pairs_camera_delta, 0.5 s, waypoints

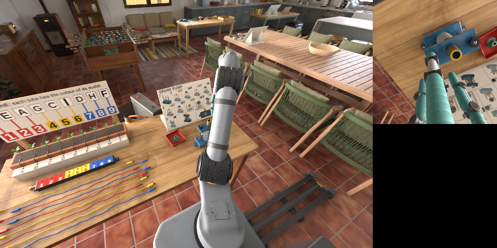R 189 -70 874, 0 71 71, -71 50 -50, 52. Camera 806, 0 -71 -70

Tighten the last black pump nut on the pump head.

position x=-8 y=-8 z=-75 rotation rx=-0.5 ry=-0.1 rz=+0.1 grip=+27
